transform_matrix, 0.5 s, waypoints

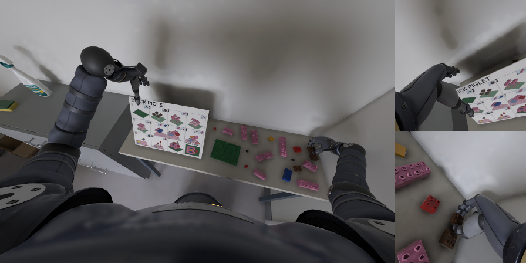R 501 -652 784, 0 -16 -99, 100 1 -1, 27, tips 15 26 124, 24 68 125, 6 68 125, -10 40 64, -21 40 57. L 536 282 1110, 0 0 -100, -100 0 0, 96, tips 15 12 123, 21 -106 124, 4 -106 125, -13 -107 122, -28 -104 102. Base. Camera 118 6 1508, 52 5 -85, 9 -100 0
right matrix: -0.011 1.000 -0.004 0.501 0.988 0.011 -0.156 -0.652 -0.156 -0.005 -0.988 0.784; gripper: 0.027; thumb: 0.015 0.026 0.124; index: 0.024 0.068 0.125; middle: 0.006 0.068 0.125; ring: -0.010 0.040 0.064; little: -0.021 0.040 0.057
left matrix: 0.000 -1.000 -0.001 0.536 -1.000 0.000 0.000 0.282 0.000 0.001 -1.000 1.110; gripper: 0.096; thumb: 0.015 0.012 0.123; index: 0.021 -0.106 0.124; middle: 0.004 -0.106 0.125; ring: -0.013 -0.107 0.122; little: -0.028 -0.104 0.102
base: 0.000 0.000 0.000

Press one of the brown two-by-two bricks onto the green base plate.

right matrix: -0.131 0.991 0.015 0.499 0.979 0.131 -0.154 -0.589 -0.155 -0.005 -0.988 0.817; gripper: 0.012; thumb: 0.017 0.043 0.120; index: 0.023 0.058 0.123; middle: 0.006 0.059 0.122; ring: -0.010 0.040 0.059; little: -0.021 0.040 0.054
left matrix: 0.000 -1.000 0.000 0.536 -1.000 0.000 0.000 0.282 0.000 0.000 -1.000 1.110
